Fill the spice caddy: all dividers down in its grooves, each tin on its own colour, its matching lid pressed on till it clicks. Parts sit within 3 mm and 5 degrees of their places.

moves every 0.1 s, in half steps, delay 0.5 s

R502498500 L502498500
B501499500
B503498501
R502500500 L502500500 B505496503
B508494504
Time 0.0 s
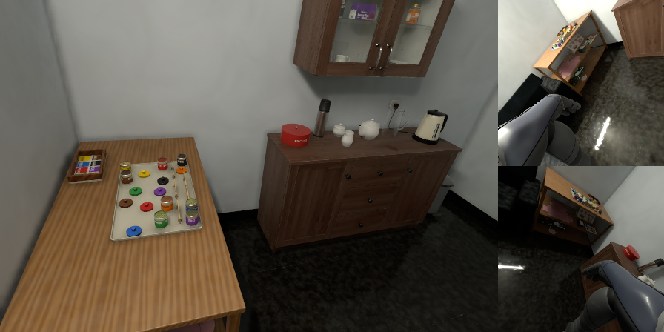C531 R787642472500600500404500530096t515488623i521606624m504606625r487607622l472604602e835633409 L780662382500600500596500471096t515512623i521394624m504394625r487393622l472396602e858658398

B512492505
B515491506
B517489508
B519487509
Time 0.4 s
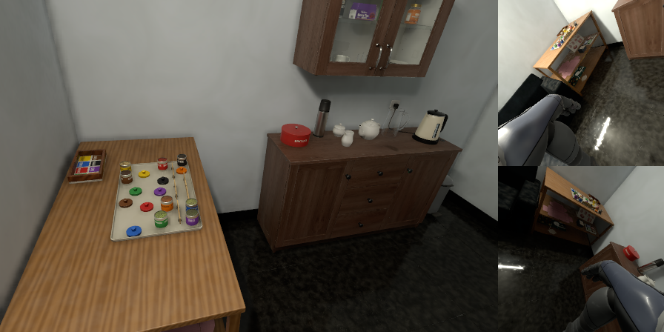C531 R785641473500600500404500529096t515488623i521606624m504606625r487607622l472604602e834633410 L780662383500600500596500471096t515512623i521394624m504394625r487393622l472396602e857658399

B522485510
B524483511
B527481512
B530480513
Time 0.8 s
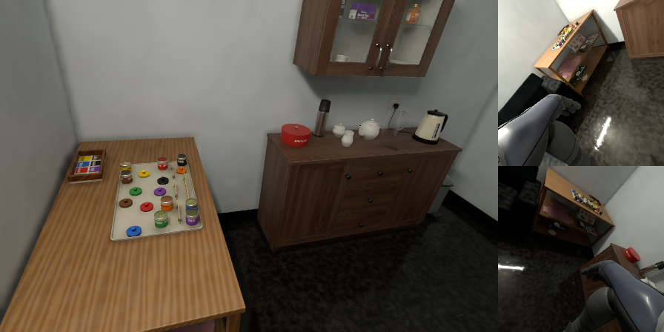C531 R780642476500600500404500528096t515488623i521606624m504606625r487607622l472604602e830633413 L776662386500600500596500473096t515512623i521394624m504394625r487393622l472396602e853658402

B532478514
B535476516
B537475517
B539474518
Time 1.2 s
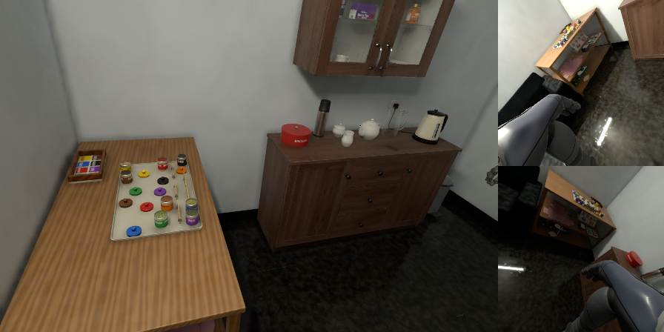C531 R768642482500600500403500524096t515488623i521606624m504606625r487607622l472604602e820633422 L767662392500600500597500476096t515512623i521394624m504394625r487393622l472396602e843658412

B541472518
B544471519
B546470521
B547468522
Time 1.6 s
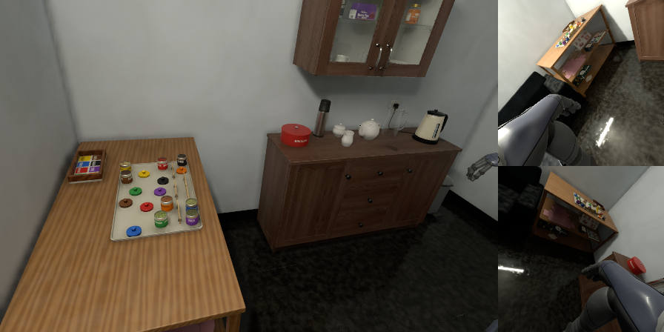C531 R752642490500600500402500519096t515488623i521606624m504606625r487607622l472604602e806633432 L755662399500600500598500481096t515512623i521394624m504394625r487393622l472396602e830658423

B549467522
B551466522
B553465523
B554464525
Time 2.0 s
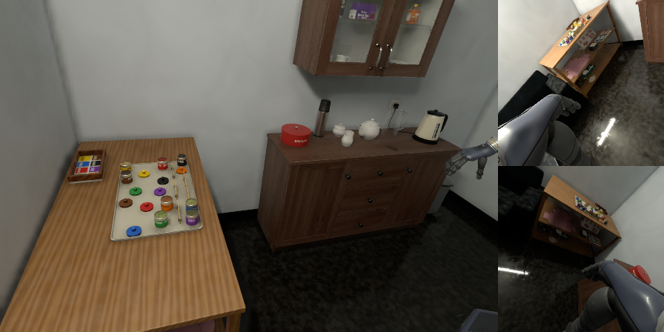C531 R734642497500600500401500515096t515488623i521606624m504606625r487607622l472604602e794633440 L742662407500600500599500486096t515512623i521394624m504394625r487393622l472396602e818658433

B556463525
B557462525
B558461526
B559461527
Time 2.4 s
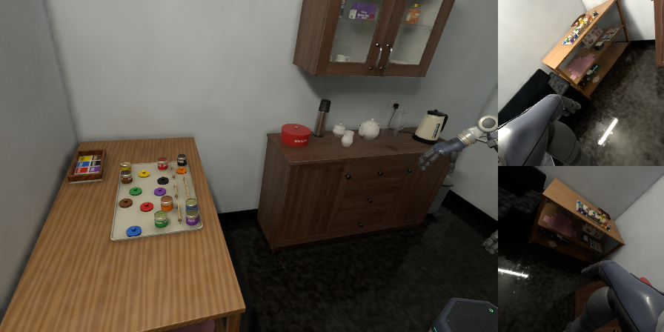C531 R706642506500600500400500507096t515488623i521606624m504606625r487607622l472604602e768633456 L721662417500600500600500494096t515512623i521394624m504394625r487393622l472396602e792658450

B560461527
B561460527
B562459528
B563459528
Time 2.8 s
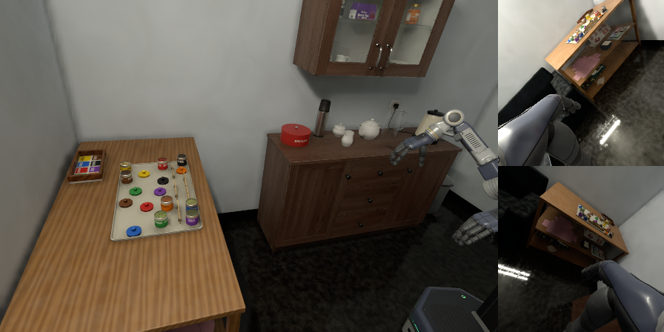C531 R678642513500600500400500499096t515488623i521606624m504606625r487607622l472604602e743633468 L699662425500600500600500502096t515512623i521394624m504394625r487393622l472396602e768658464

B563458528
B563458528
B563458528
B563459528
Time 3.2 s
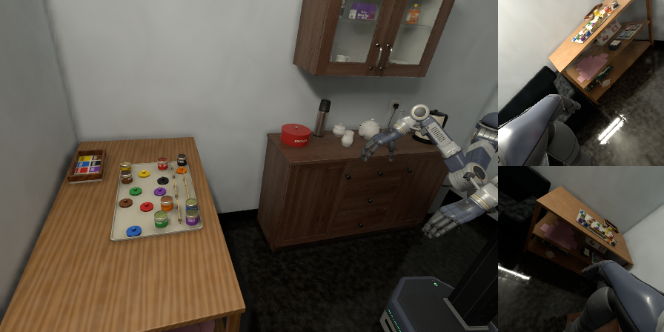C531 R647642518500600500400500490096t515488623i521606624m504606625r487607622l472604602e715633478 L676662432500600500599500510096t515512623i521394624m504394625r487393622l472396602e741658477

B563458528
B564458529
B563459528
B562459528
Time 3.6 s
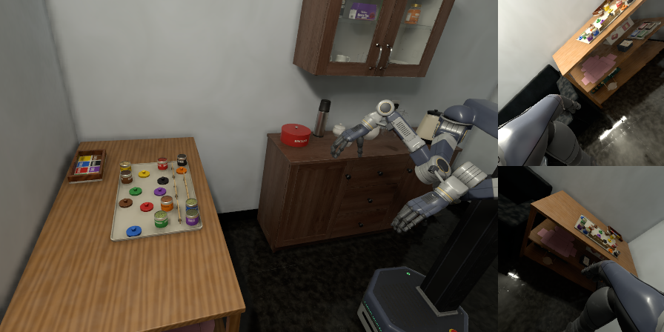C531 R618642520500600500401500483096t515488623i521606624m504606625r487607622l472604602e694633485 L654662437500600500598500518096t515512623i521394624m504394625r487393622l472396602e719658485

B562459528
B562459528
B560460527
B559461526
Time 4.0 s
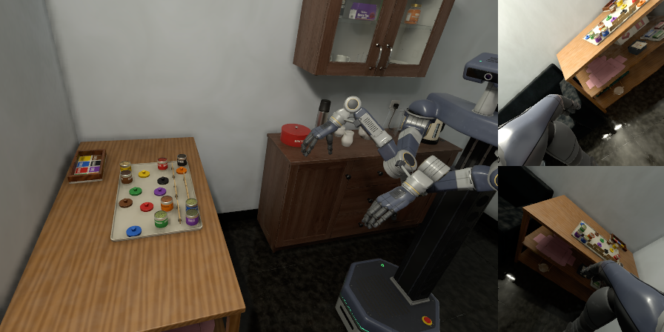C531 R581642520500600500404500473096t515488623i521606624m504606625r487607622l472604602e656633492 L625662441500600500596500527096t515512623i521394624m504394625r487393622l472396602e681658495

B558462526
B557462525
B556463525
B555464524
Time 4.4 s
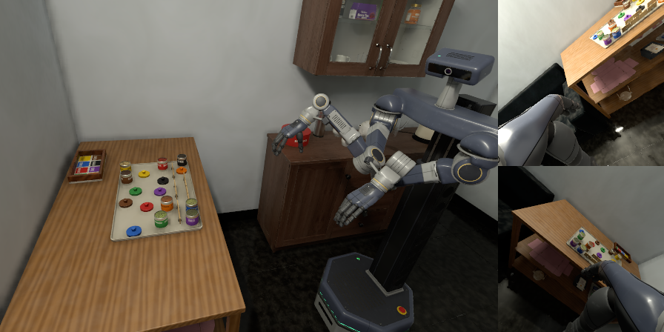C531 R550642517500600500406500465096t515488623i521606624m504606625r487607622l472604602e627633496 L600662441500600500594500535096t515512623i521394624m504394625r487393622l472396602e652658501

B553465524
B551465523
B550467522
B548468521
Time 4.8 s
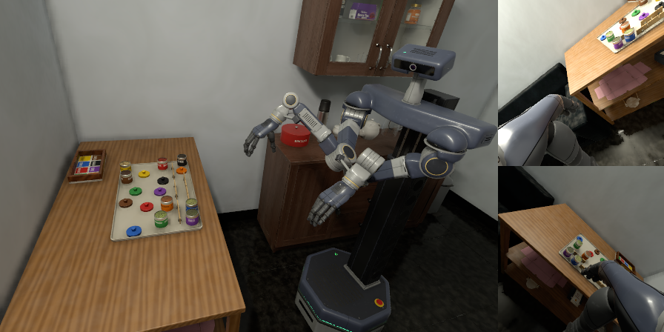C531 R521642511500600500409500458096t515488623i521606624m504606625r487607622l472604602e599633496 L577662440500600500591500542096t515512623i521394624m504394625r487393622l472396602e623658504

B546469521
B544471520
B542472519
B539473518
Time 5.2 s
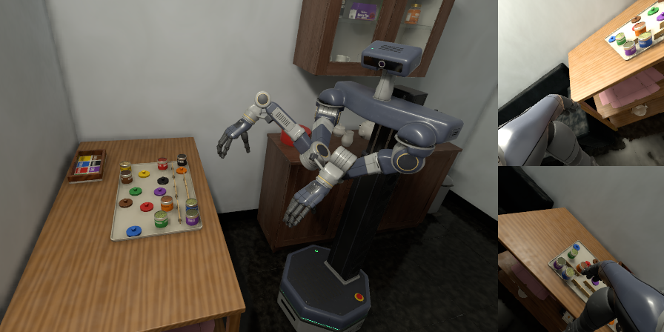C531 R495642505500600500412500452096t515488623i521606624m504606625r487607622l472604602e574633495 L556662438500600500587500549096t515512623i521394624m504394625r487393622l472396602e598658504

B537475517
B535477516
B533478514
B530479513
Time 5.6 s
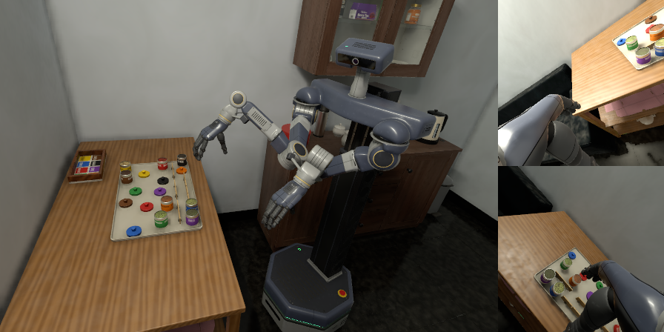C531 R473642497500600500415500447096t515488623i521606624m504606625r487607622l472604602e553633493 L538662434500600500584500554096t515512623i521394624m504394625r487393622l472396602e576658503

B528481513
B525483512
B522485510
B519486509
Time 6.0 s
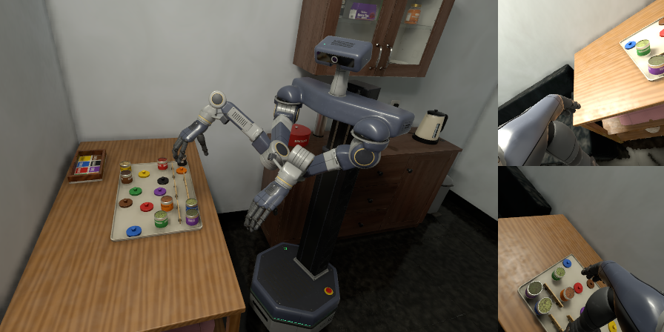C531 R456642490500600500418500442096t515488623i521606624m504606625r487607622l472604602e536633490 L524662430500600500581500558096t515512623i521394624m504394625r487393622l472396602e558658501

B517488508
B515490506
B512492505
B509494504
